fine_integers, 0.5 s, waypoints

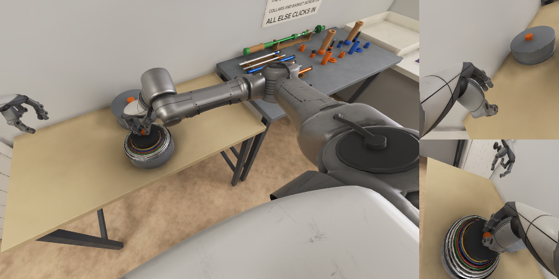R 566 -2 129, 0 0 -100, 68 73 0, 8, tips 16 36 134, 26 60 135, 6 62 135, -11 47 60. L 739 308 167, -1 0 -100, -88 47 0, 44, tips 14 -20 134, 26 -80 135, 7 -81 135, -11 -43 72. Base. Camera 117 -33 625, 50 -27 -82, -47 -88 0
56638,-226,12936,11530,29201,-65,799,1626,3641,13368,2594,5959,13461,635,6159,13497,-1084,4694,6028,73936,30788,16703,16155,-26863,-3,4390,1362,-2048,13422,2584,-8024,13540,685,-8092,13534,-1082,-4327,7163,0,0,0

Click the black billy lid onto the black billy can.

56603,-306,13434,11563,29203,-69,0,1828,5819,12595,2388,5105,13139,591,4998,12959,-1083,4702,6030,74007,30817,16775,16157,-26866,-9,4403,1376,-2035,13423,2582,-7982,13538,683,-8099,13530,-1082,-4328,7195,7,0,-4
